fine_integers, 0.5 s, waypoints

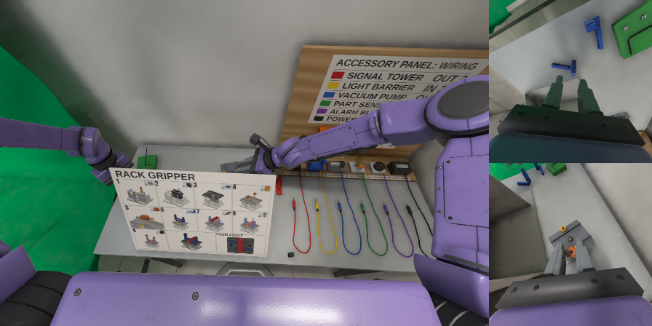R 478 21 941, 16 71 -68, 98 -22 0, 22. L 405 392 932, -12 -17 -98, 83 -55 0, 31. Base. Head 1 58. Camera 120 2 1538, 54 1 -84, 3 -100 0
47751,2112,94114,-19504,-15595,-8433,2241,40498,39249,93161,26686,14358,-2853,3063,0,0,0,260,10044

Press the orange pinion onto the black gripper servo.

48195,5084,93350,-19500,-15598,-8428,0,40495,39246,93161,26687,14359,-2855,3063,0,-1,0,267,10038
